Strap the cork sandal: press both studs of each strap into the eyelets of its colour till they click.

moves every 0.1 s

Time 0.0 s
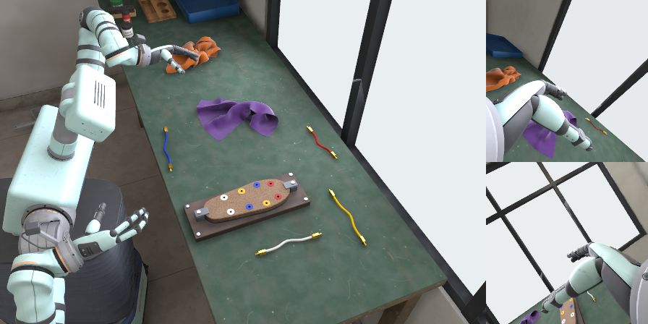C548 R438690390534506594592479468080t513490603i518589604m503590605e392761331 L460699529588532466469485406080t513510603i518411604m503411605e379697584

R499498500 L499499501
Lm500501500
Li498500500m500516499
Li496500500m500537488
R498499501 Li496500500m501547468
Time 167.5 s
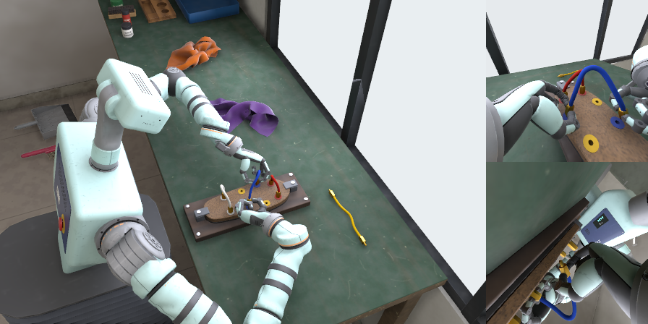C548 R503753448491513599400500491002t516528590i516547592m505538553e497753344 L510758464515570431402500479003t517473591i518453591m506462552e442734553

R499497501
hold
hold
Rt501511496
hold
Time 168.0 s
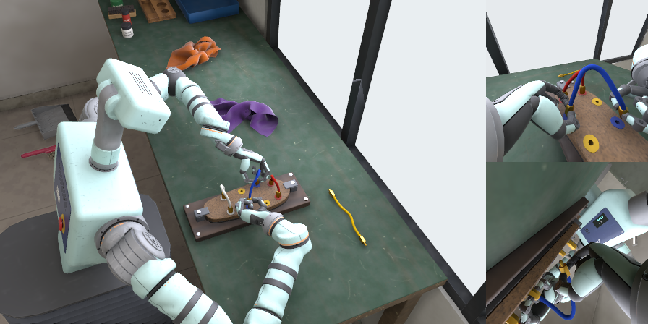C548 R503753448491512599400500491002t516528590i516547592m505538553e497753344 L510758464515570430402500479003t517473591i518453591m506462552e442734553

hold
hold
hold
R499499503
R500499505
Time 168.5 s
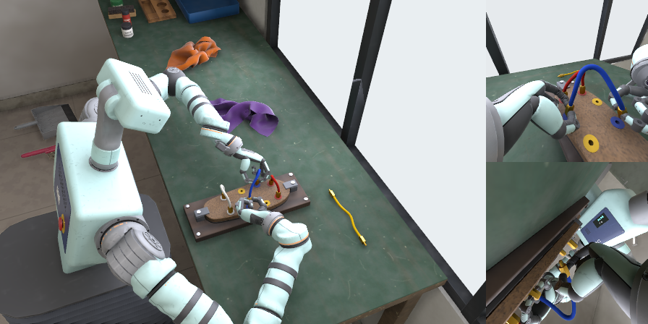C548 R503753448491512599400500491002t516527590i516546592m505538553e497753344 L510758464515570430402500479003t517473591i518453591m506462552e442734553

R500499506
R499499506
R499499504
hold
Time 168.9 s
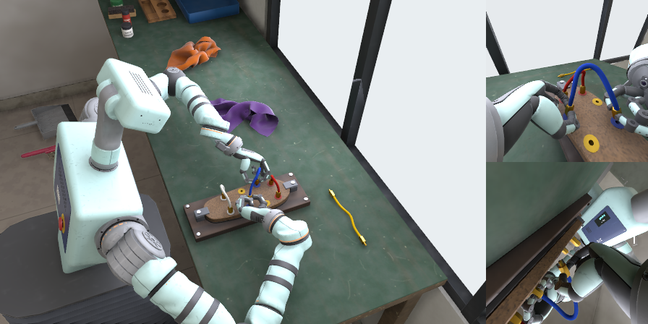C548 R504753450491512599400500491002t516527590i516546592m505538553e498754346 L510758464515570430402500479003t517473591i518452591m506462552e442734553

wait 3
R499501501
R499503501
R499503501
R499502500
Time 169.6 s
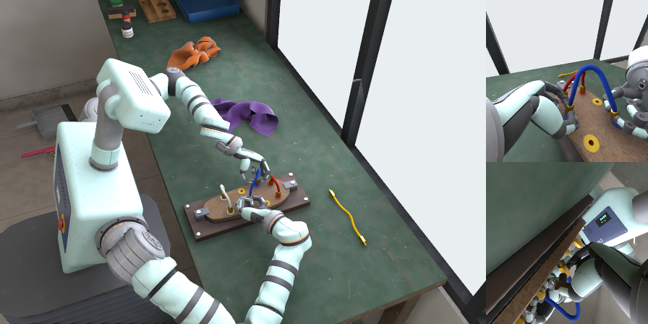C548 R504754450491512599400500491002t516527590i516546592m505538553e498754346 L510758464515570430402500479003t517473591i518452591m506462552e442734553

R498501497503500500500
R498500494505500500500 Lt502487493i499510495
R498499494507500501500
R499499495508500501500
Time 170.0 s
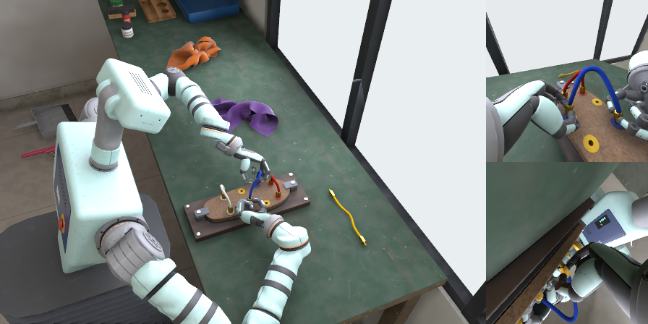C548 R504754449491506599400501491002t516527591i516546592m505538553e496756345 L510758464515570430402500479002t518472591i515452592m506462552e442734553

R499498500500500500500 L499498500i502509495
hold
hold
hold
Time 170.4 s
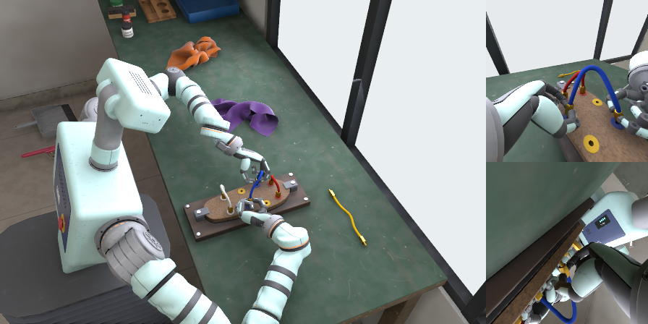C548 R504754449492506599400501492002t516527591i516546592m505538553e496756345 L510758464515570430402500479002t519472591i516452592m506462552e442734553

hold
Lt500488493
Lt499492495i500506497
R499497500497500500500t500509497i502489492 Lt498495497i499504498
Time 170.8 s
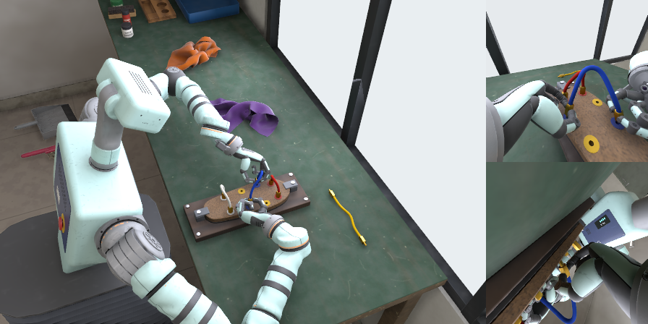C548 R504754449492506599400501492002t516527591i516546592m505538553e496756345 L510758464515570430402500479002t518472590i516452592m506462552e442734553

R499495500493500499500t500508497 Li500504498
R499492501490500498500t500507497i502490493 Lt499494497
R499492502487500499500i501491494
R500494503485500499500t500507498
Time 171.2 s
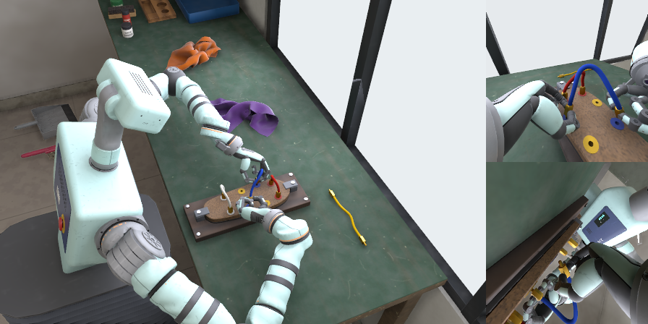C548 R504753449492518598400501492002t516527591i516546592m505538553e499750345 L510758464515570430402500479003t517472590i515452592m506462552e442734553

R500495503483500498500i501492495
R500496502482500498500i498492494 Lt499494497
R500498502481499498500t501507498 Lt499493497
R500498503481499498500i500492495 Lt499494497
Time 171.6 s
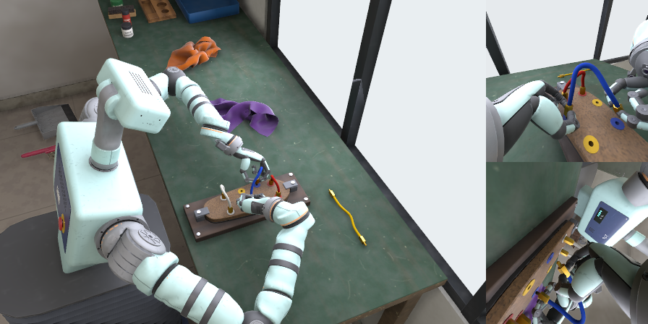C548 R504753450492546589400501491003t516526591i516546591m505538553e504740348 L510758464515570430402500479003t517472590i515452592m506462552e442734553

R500498503482500498500i501493496 Li501505498
R500498503483500499500 Lt499492496i501506497
R500498502484500499500 Lt499491496i501507497
R500498502486500499500 Lt499490495i501508496
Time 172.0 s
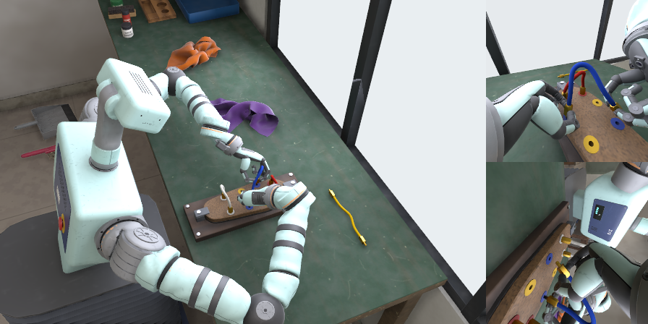C548 R505753450493567574400500491003t516526591i516546592m505538553e509732354 L510758464515570430402500479003t517472590i515452591m506462552e442734553

R499498502489500499500 Lt500489494i502509495
R499499502493500499500 Lt500488494i502510494
R499499501497500499500
hold
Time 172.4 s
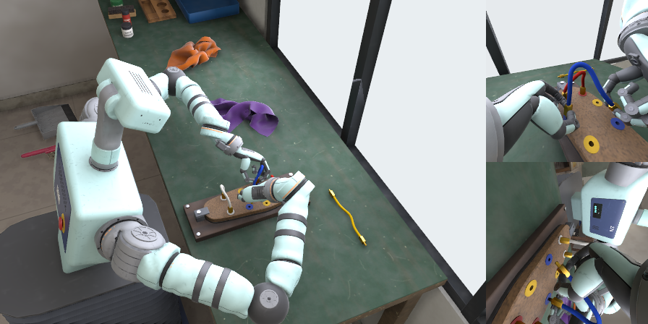C548 R505753451494575566400500491003t516526591i516546592m505538553e511729358 L510758464515570430402500479002t517472590i515452591m506462552e442734553

hold
hold
R498499500503500500500t500509496i502492495 Lt499487494i502511494
R498500499506500501500t501513494i503488492 L499498499t500486493i503512493
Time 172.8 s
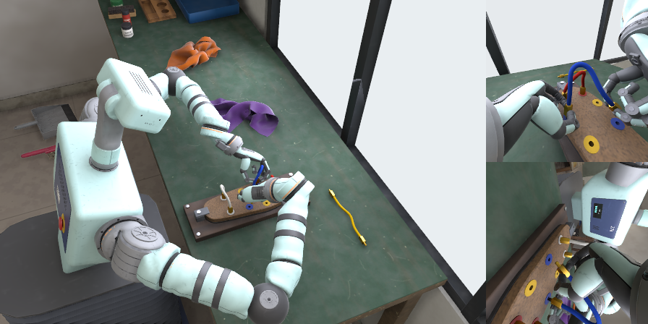C548 R505753451494575566400500491003t516526591i516546592m505538553e511730357 L510758464515570430402500479002t517472590i516452591m506462552e442734553

R498500498508500501500t501515493i503487491 L499497499
R498500498510500501500i502486490 L499497499t500490495i500509495
R497500499512500501500i503486491 L499497499t499494497i501506497
R497501499513500501500 L499497499
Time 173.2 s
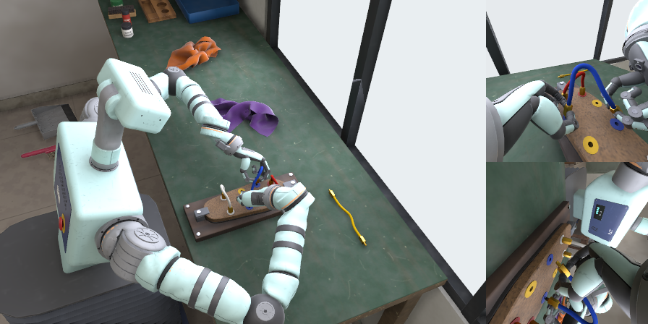C548 R504754450493565576400500491002t516527591i516546592m505538553e508734353 L510758464515570430402500479002t516472590i515452592m506462552e442734553

R497501499512499501500
R497500499511499501500 L500498498
R497500499509500501500
R498500499507500501500
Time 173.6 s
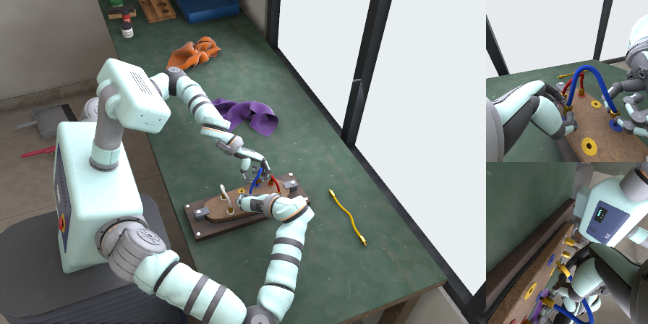C548 R504754450492549587400500491002t516527591i516546592m505538553e505739349 L510757463515570430402500479002t515472590i515452592m506462552e442733553

R499499500504500500500 L499499499
R499499501502500500500
hold
hold
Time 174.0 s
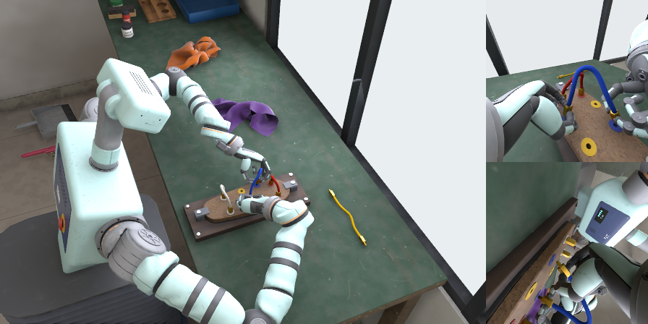C548 R504754450492545589400500491002t516527591i516546592m505538553e504741348 L511757463515570430402500479002t515472590i515452592m506462552e443734552

hold
R498498499498500500500t500512494i503488492
R498498499497500500500t499510495i502489493
R498497499496500499500t499509496i502490494
R498497499495500499500i502491495
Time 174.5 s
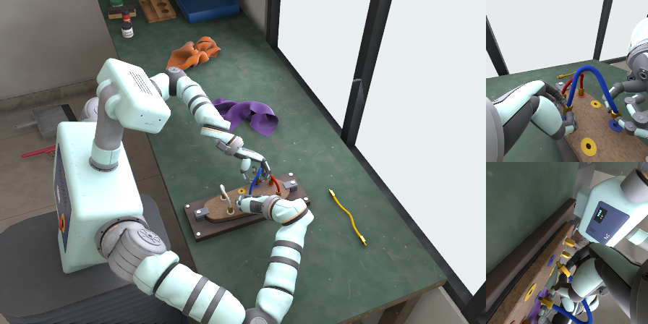C548 R503754450492549587400500491002t515527591i516546592m505538553e505739348 L511757463515570430402500479002t514472590i515452592m506462552e443734552

R498498499495500500500t500508497
R498498499497500500500i501492495
R499498500498500500500t500507497
R499498500
